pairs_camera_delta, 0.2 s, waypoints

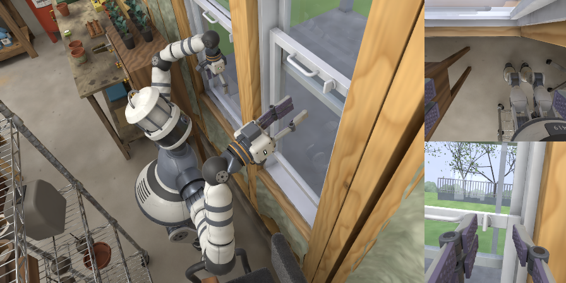R 192 -72 711, 79 -61 10, 51 55 -67, 40. L 30 -251 1332, 15 62 77, 44 65 -62, 120. Camera 1997, -15 -62 -77

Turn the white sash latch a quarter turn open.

R: position x=+18 y=-27 z=+26 rotation rx=+0.3 ry=-4.3 rz=+10.6 | L: position x=+0 y=+0 z=+0 rotation rx=-0.1 ry=+0.0 rz=+0.0
